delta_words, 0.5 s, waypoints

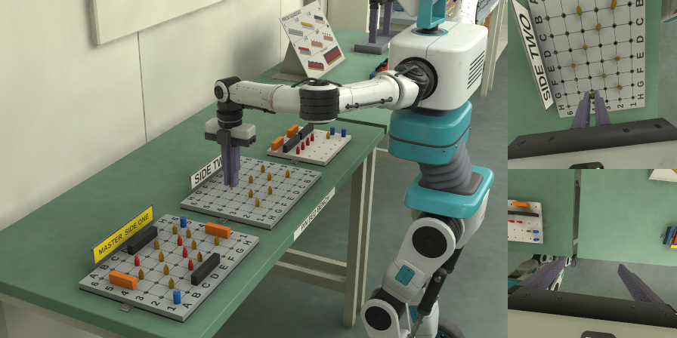R 440 578 2348, 0 100 0, 50 0 87, 128. L -65 798 1635, 0 100 0, 89 0 -45, 10. Base. Camera 856, 0 42 91, 100 1 0

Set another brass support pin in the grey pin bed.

R right 0 L left 2 down 25 near 1 tipaway 0 close 10 B500500500
